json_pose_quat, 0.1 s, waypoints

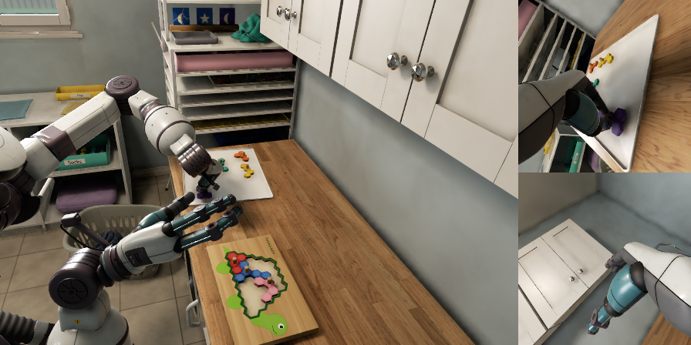R 666 -254 410, 78 60 19, 49 -77 42, 119, tips 21 -14 152, 30 130 154, 6 130 155. L 677 336 40, -28 33 -90, -64 -76 -7, 0, tips 21 -43 153, 24 -71 155, 8 -53 89. Camera 653 -773 803, 17 83 -53, 98 -17 5
{"right": {"position": [0.666, -0.254, 0.410], "rotation": [0.085, -0.542, -0.331, -0.768], "gripper": 0.119, "thumb": [0.021, -0.014, 0.152], "index": [0.030, 0.130, 0.154], "middle": [0.006, 0.130, 0.155]}, "left": {"position": [0.677, 0.336, 0.040], "rotation": [0.109, -0.919, 0.328, 0.192], "gripper": 0.000, "thumb": [0.021, -0.043, 0.153], "index": [0.024, -0.071, 0.155], "middle": [0.008, -0.053, 0.089]}}

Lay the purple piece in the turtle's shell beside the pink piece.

{"left": {"position": [0.678, 0.330, 0.065], "thumb": [0.022, -0.052, 0.151], "index": [0.025, -0.062, 0.152], "middle": [0.008, -0.054, 0.084]}}
